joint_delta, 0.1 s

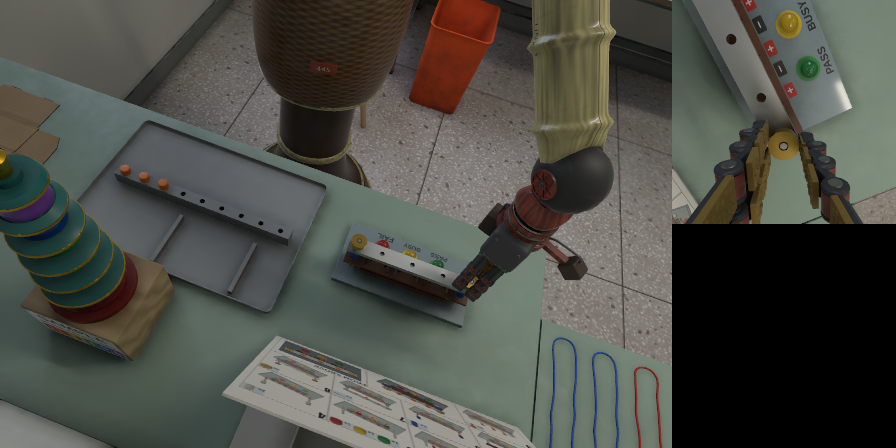R joints -24 47 26 62 0 45 152, 689 293 108, 0 0 -100, -78 62 0, 26. Torso joints 340. Base. Camera 1016 -1 743, -53 8 -84, -6 99 13

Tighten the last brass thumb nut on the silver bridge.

R500500500500500500550488
